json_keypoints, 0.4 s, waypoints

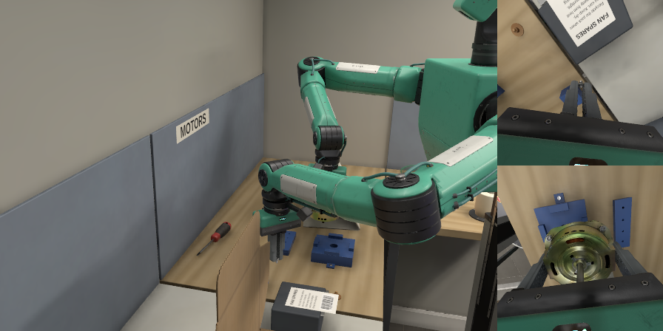R 421 -98 998, 0 0 -100, 96 -27 0, 94. L 583 170 982, 0 1 -100, 87 49 1, 8. Base. Camera 660 1187 1563, -1 -95 -32, -100 1 0
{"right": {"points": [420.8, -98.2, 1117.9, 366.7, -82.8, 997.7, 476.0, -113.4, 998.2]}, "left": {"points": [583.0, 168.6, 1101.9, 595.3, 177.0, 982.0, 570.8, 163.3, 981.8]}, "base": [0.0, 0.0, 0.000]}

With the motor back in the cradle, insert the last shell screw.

{"right": {"points": [388.8, -78.0, 1097.6, 339.1, -63.9, 977.5, 439.0, -91.7, 977.7]}, "left": {"points": [582.6, 168.5, 1102.1, 593.7, 176.4, 982.2, 571.6, 164.1, 982.0]}, "base": [0.1, -0.1, 0.000]}
